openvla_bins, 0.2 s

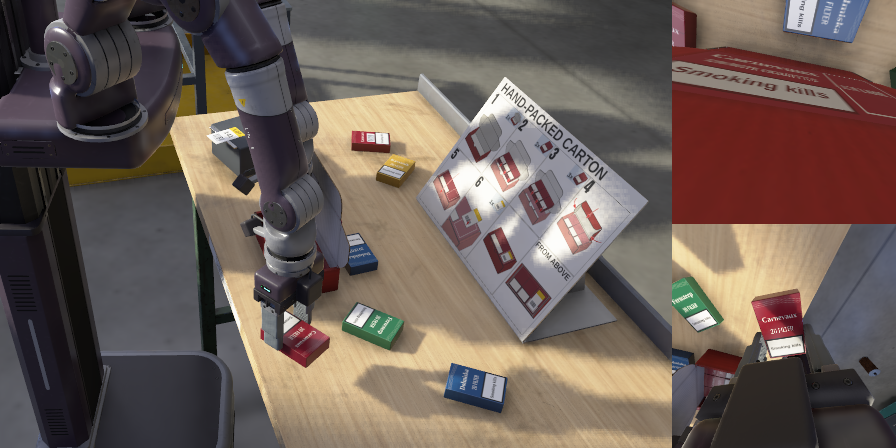R -70 150 1046, -6 80 60, -61 45 -65, 54. L -84 17 1272, -7 79 61, 34 60 -73, 58. Base. Camera 858, 7 -79 -61

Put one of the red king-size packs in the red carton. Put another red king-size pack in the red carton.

117 103 153 131 98 105 139 115 111 129 128 128 128 157 128 128 128
